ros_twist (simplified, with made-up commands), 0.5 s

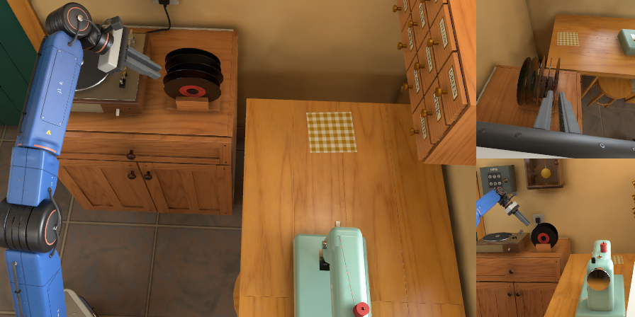R 1023 319 1006, 51 -42 -75, -71 -70 -9, 13. Camera 631 -438 2131, 30 32 -90, 73 -68 1

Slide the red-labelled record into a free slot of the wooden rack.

twist: {linear: {x: -0.057, y: -0.024, z: 0.014}, angular: {x: 0.00, y: 0.00, z: 0.00}}
gripper: {position: 0.053}
